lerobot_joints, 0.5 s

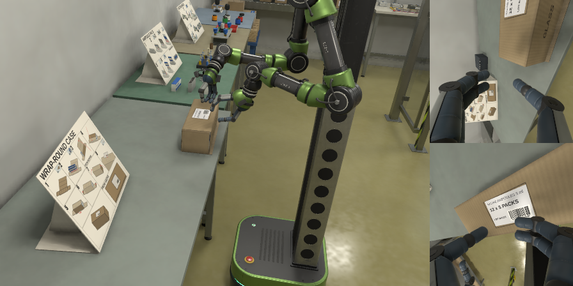R joints -15 -8 108 52 -68 116, 438 3 167, 10 33 -94, -28 -90 -34, 40, tips 0 -29 129, 12 28 131, -12 28 131. L joints -27 -36 133 -10 -87 30, 357 170 201, 80 9 -59, -59 1 -81, 40, tips 0 29 146, 12 -28 147, -12 -28 147. Torso joints 817. Base. Camera 163 1673 908, 11 -87 -49, -98 -16 6
{"right_j1.pos": -15.4, "right_j2.pos": -8.5, "right_j3.pos": 108.0, "right_j4.pos": 52.1, "right_j5.pos": -67.6, "right_j6.pos": 116.2, "right_grip.pos": 32, "right_thumb_x.pos": 0.0, "right_thumb_y.pos": -29.2, "right_thumb_z.pos": 129.4, "right_index_x.pos": 11.5, "right_index_y.pos": 28.3, "right_index_z.pos": 130.9, "right_middle_x.pos": -11.5, "right_middle_y.pos": 27.8, "right_middle_z.pos": 130.7, "left_j1.pos": -27.3, "left_j2.pos": -35.9, "left_j3.pos": 133.1, "left_j4.pos": -9.9, "left_j5.pos": -86.9, "left_j6.pos": 30.2, "left_grip.pos": 32, "left_thumb_x.pos": 0.0, "left_thumb_y.pos": 28.9, "left_thumb_z.pos": 145.6, "left_index_x.pos": 11.5, "left_index_y.pos": -28.3, "left_index_z.pos": 146.9, "left_middle_x.pos": -11.5, "left_middle_y.pos": -27.8, "left_middle_z.pos": 146.8, "t1.pos": 817.2, "forward.pos": 0.0, "left.pos": 0.0, "turn_left.pos": 0.0}

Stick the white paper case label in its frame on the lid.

{"right_j1.pos": -4.0, "right_j2.pos": -10.4, "right_j3.pos": 114.6, "right_j4.pos": 55.1, "right_j5.pos": -79.5, "right_j6.pos": 113.3, "right_grip.pos": 32, "right_thumb_x.pos": 0.0, "right_thumb_y.pos": -29.3, "right_thumb_z.pos": 129.4, "right_index_x.pos": 11.5, "right_index_y.pos": 27.8, "right_index_z.pos": 130.4, "right_middle_x.pos": -11.5, "right_middle_y.pos": 28.6, "right_middle_z.pos": 130.4, "left_j1.pos": -27.3, "left_j2.pos": -35.9, "left_j3.pos": 133.1, "left_j4.pos": -9.9, "left_j5.pos": -86.8, "left_j6.pos": 30.2, "left_grip.pos": 31, "left_thumb_x.pos": 0.0, "left_thumb_y.pos": 29.0, "left_thumb_z.pos": 145.5, "left_index_x.pos": 11.5, "left_index_y.pos": -28.4, "left_index_z.pos": 146.9, "left_middle_x.pos": -11.5, "left_middle_y.pos": -28.2, "left_middle_z.pos": 146.8, "t1.pos": 817.2, "forward.pos": -0.1, "left.pos": -0.1, "turn_left.pos": 0.0}
